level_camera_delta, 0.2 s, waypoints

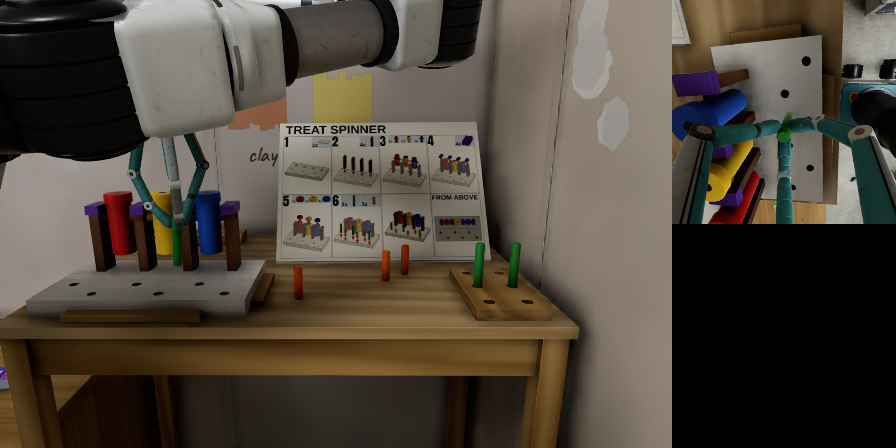R -239 154 650, -1 99 15, -58 11 -81, 9, tips 0 -10 199, 10 6 199, -9 6 199. Camera 287, 0 24 97, 100 1 0

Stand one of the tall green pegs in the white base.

R390504510500500505491t500509497i486493495m514494495
